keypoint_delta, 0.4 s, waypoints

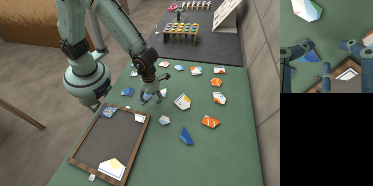R -10 542 415, 4 100 2, -19 3 -98, 53, tips 0 -34 147, 30 17 147, -29 17 146. Base. Camera 596, -11 76 64, 99 14 0

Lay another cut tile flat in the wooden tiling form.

R561516571457503488525498501t500500500i500500500m500500500 B500500500
